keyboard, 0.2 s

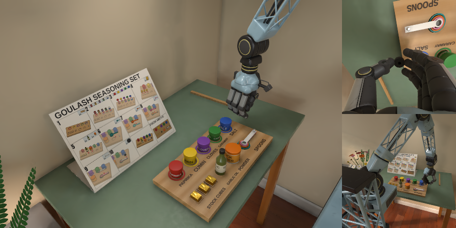R 278 591 854, 0 100 0, -81 0 -59, 23, tips 0 -23 175, 30 18 177, 0 23 178, -30 19 177. Camera 686, -3 58 82, 100 5 0

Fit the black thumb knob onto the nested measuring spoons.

> d5 r1 s11 q13 x15
